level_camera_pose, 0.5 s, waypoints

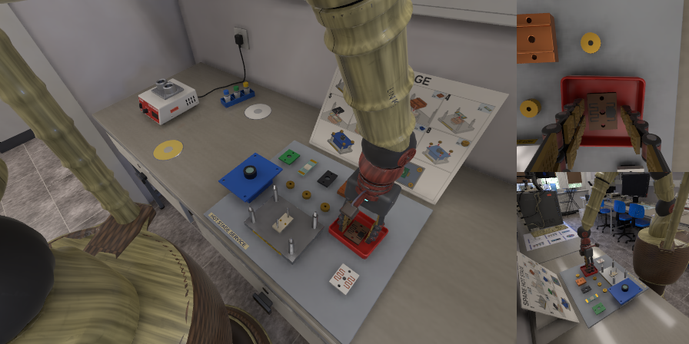R 188 578 324, 0 100 0, 71 0 -70, 52. Base. Camera 615, -8 73 68, 99 10 0
R547645331500600500571500430052 B500500500

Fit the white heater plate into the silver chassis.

R544636324500600500571500430052
